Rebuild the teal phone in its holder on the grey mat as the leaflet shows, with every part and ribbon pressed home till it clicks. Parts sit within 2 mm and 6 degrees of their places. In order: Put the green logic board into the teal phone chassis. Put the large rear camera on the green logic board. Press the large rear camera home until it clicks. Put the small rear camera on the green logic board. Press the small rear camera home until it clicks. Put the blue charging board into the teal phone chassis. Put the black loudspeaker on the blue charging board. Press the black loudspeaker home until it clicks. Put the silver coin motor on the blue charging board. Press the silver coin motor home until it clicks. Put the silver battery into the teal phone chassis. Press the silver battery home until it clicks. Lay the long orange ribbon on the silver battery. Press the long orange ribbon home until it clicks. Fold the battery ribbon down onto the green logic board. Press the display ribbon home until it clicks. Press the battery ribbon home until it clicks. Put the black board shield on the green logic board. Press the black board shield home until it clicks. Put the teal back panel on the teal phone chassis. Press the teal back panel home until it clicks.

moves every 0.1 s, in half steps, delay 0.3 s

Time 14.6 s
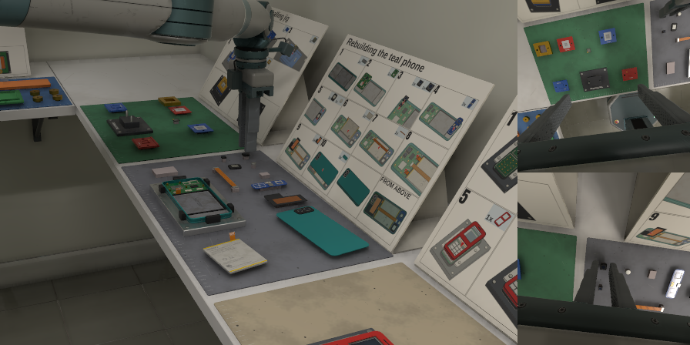C522 R500618570500600500540500408021e471535491 L439564607500600500538500407128e372509657

R499506496
R499512498
R497514497
R497512497500498500500
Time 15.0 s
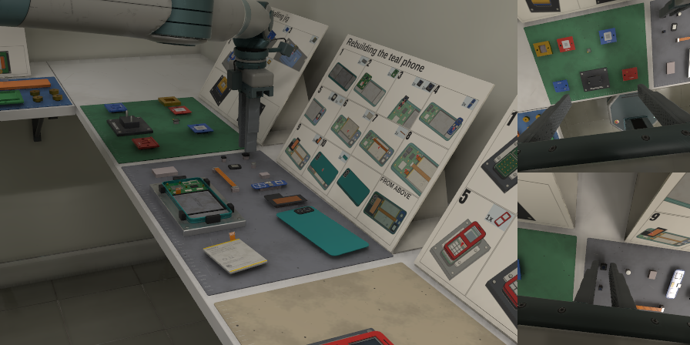C522 R500618570500600500540500408021e471535491 L439564607500600500538500407128e372509657

R497508497
R499506498
R499502498
hold
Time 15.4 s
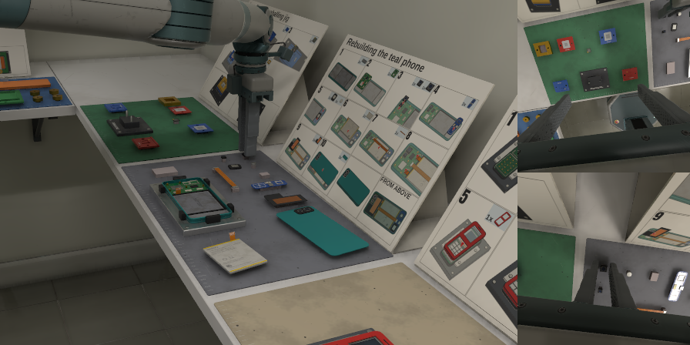C522 R500620570500600500540500408021e471536491 L439564607500600500538500407128e372509657

hold
R499498498500500500497
hold
R499498498500500500497
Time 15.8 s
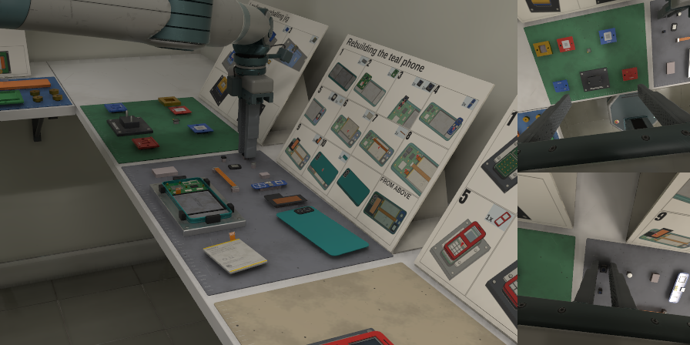C522 R500621570500600500541500409021e471537491 L439564607500600500538500407128e372509657

hold
R499498496500500500497
hold
R497498497500500500497
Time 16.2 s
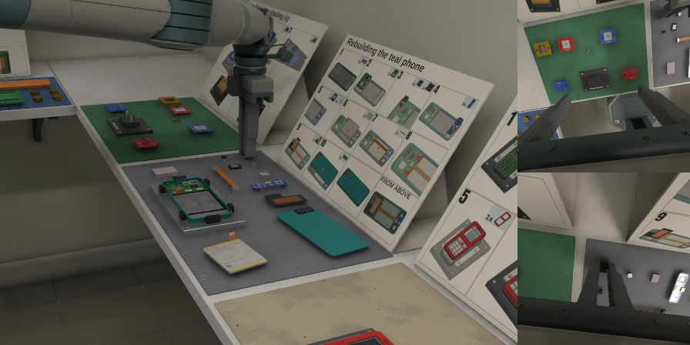C522 R500621570500600500541500409015e471537492 L439564607500600500538500407128e372509657

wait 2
R499496498502500499496
R499496498502500499508
hold
R499498498500500500500
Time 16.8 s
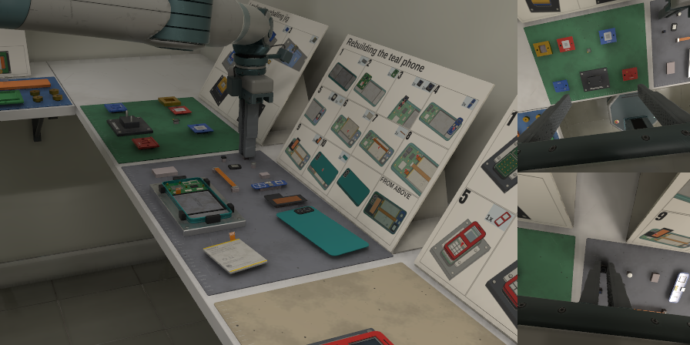C522 R500621570500600499541499409012e471537492 L439564607500600500538500407128e372509657

hold
hold
hold
hold
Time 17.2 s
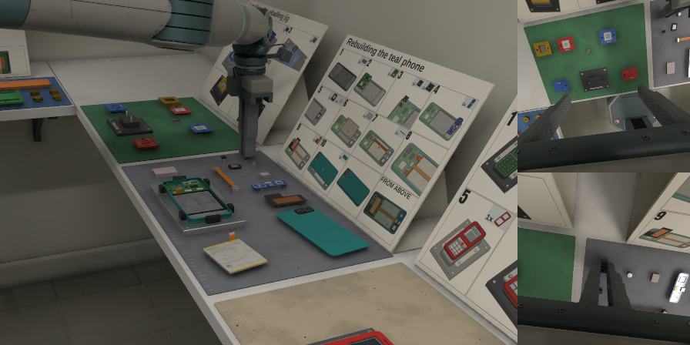C522 R500621570500600500541500409012e471537491 L439564607500600500538500407128e372509657

R497476495
R495456488
R481444463
R465446434
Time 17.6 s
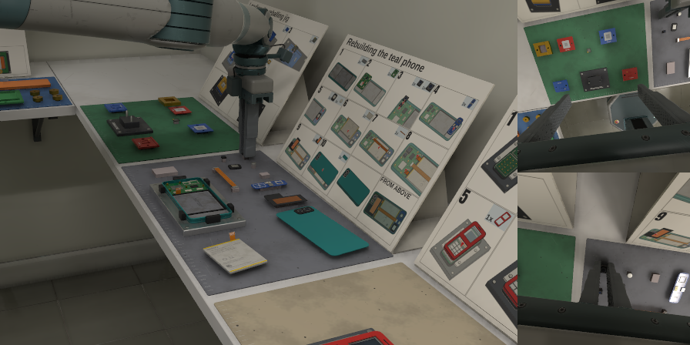C522 R500621570500600500541500409013e471537491 L439564607500600500538500407128e372509657

R450462405e538466394
R441478387
R435490379
R433496379
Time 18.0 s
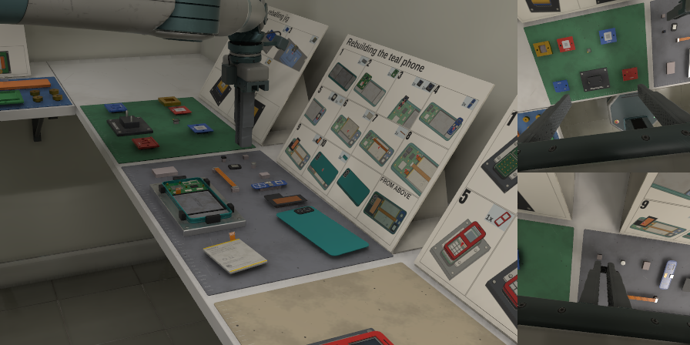C522 R497613564501600500541500409013e474532484 L439564607500600500538500407128e372509657

R432498381
R435500384
R441502394
R451508409
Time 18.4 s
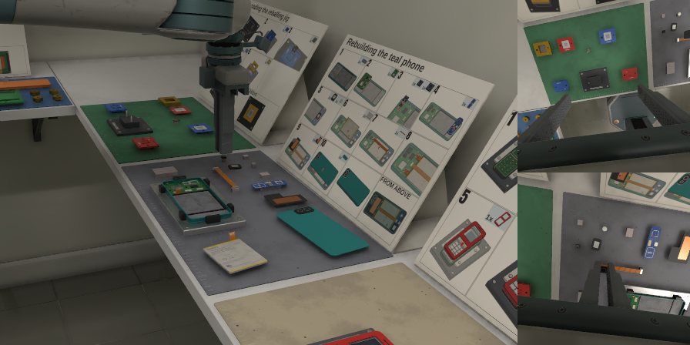C522 R487611546501600501541500409013e480528464 L439564607500600500538500407128e372509657

R464514436
R478522460
hold
R496510493
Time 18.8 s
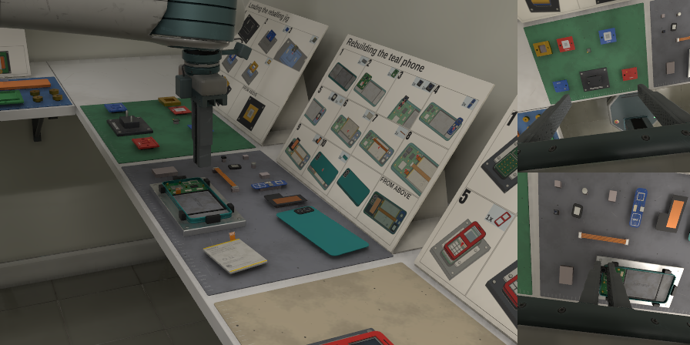C522 R478612530501600501541500409013e481527447 L439564607500600500538500407128e372509657

hold
hold
hold
R499504498500500500490
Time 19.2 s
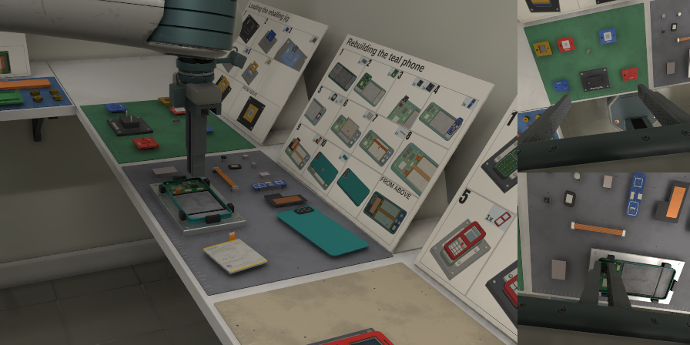C522 R477615526500600500541500409013e480529443 L439564607500600500538500407128e372509657

R498510499
R498512499
R498512499
R498510499
R498506499500500500510
